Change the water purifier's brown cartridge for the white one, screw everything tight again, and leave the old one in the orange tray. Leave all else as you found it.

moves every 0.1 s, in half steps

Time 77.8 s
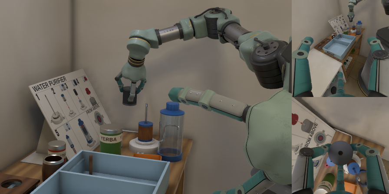C513 R486577591486587548591530472051t500468645i529518646m471517646e564504561 L527536359463528589583467545142t500582647i571459647m429459647e603564304

R475624533494484499500t500522492i472478484m530485485
R488630520494484499500
R495630509494484499500
R501622502497488500500e465556498
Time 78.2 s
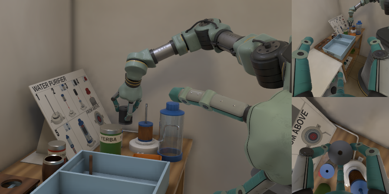C513 R483599594483589543593529479050t500467646i529517646m472517646e557514561 L527536358463528589583467545142t500582647i571459647m429459647e603564304

R503608500497490500500
R503582497
R504556499t500518494i477484489m522489490
R503530497t500506499i492494498m508496498
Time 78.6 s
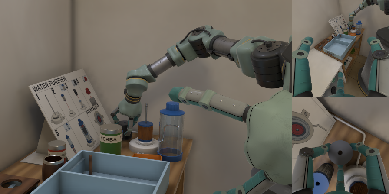C513 R483613594482589542594528482051t500467646i530517646m472517646e553520560 L527536358463528589583467545142t500582647i571459647m429459647e603564304

R504512499500498500500t500499500i501500500m499500500
Rt500498500i501501500m498501500
Rt500497500i502501500m497502500
Rt500497500i502502500m496502500
